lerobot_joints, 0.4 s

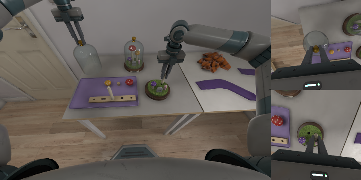R joints 92 43 -87 112 93 -94 69, 559 -207 112, 0 0 -100, 1 -100 0, 15. L joints 108 32 -97 59 -78 100 -152, 747 309 247, -1 0 -100, 1 -100 0, 27. Torso joints 578. Base. Head -3 52. Camera 132 -4 536, 61 -3 -79, -5 -100 0
{"right_j1.pos": 92.3, "right_j2.pos": 43.3, "right_j3.pos": -86.7, "right_j4.pos": 112.4, "right_j5.pos": 93.1, "right_j6.pos": -93.8, "right_j7.pos": 68.9, "right_grip.pos": 11, "left_j1.pos": 107.8, "left_j2.pos": 31.6, "left_j3.pos": -97.1, "left_j4.pos": 59.4, "left_j5.pos": -77.9, "left_j6.pos": 99.6, "left_j7.pos": -151.8, "left_grip.pos": 21, "t1.pos": 578.5, "forward.pos": 0.0, "left.pos": 0.0, "turn_left.pos": 0.0, "pan.pos": -2.7, "tilt.pos": 52.1}

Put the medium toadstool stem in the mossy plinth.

{"right_j1.pos": 92.2, "right_j2.pos": 43.2, "right_j3.pos": -86.8, "right_j4.pos": 112.5, "right_j5.pos": 92.9, "right_j6.pos": -93.5, "right_j7.pos": 69.1, "right_grip.pos": 0, "left_j1.pos": 107.9, "left_j2.pos": 31.5, "left_j3.pos": -97.0, "left_j4.pos": 59.2, "left_j5.pos": -77.9, "left_j6.pos": 99.8, "left_j7.pos": -151.9, "left_grip.pos": 0, "t1.pos": 578.1, "forward.pos": 0.0, "left.pos": 0.0, "turn_left.pos": 0.0, "pan.pos": -2.8, "tilt.pos": 52.1}
